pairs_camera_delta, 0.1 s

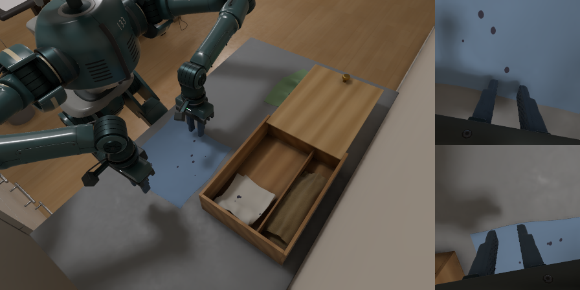R -199 102 742, 6 59 81, -83 -42 37, 28. L -68 -48 921, 0 65 76, -80 -46 39, 28. Base. Camera 739, -6 -59 -80

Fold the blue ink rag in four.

R: position x=+1 y=-9 z=+28 rotation rx=+0.3 ry=+0.2 rz=+1.1 | L: position x=+0 y=+0 z=+0 rotation rx=+2.1 ry=+1.1 rz=-1.0
